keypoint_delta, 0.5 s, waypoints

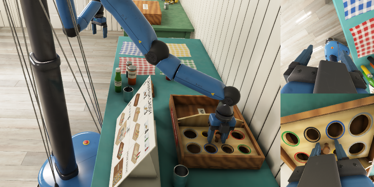R 351 729 737, -1 100 0, -100 -1 0, 48. L -261 632 1642, 0 100 0, 79 0 -61, 94. Base. Camera 799, 2 57 82, 100 -4 0

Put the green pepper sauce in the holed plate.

R495425511506501503497501501 L500500500 B500500500
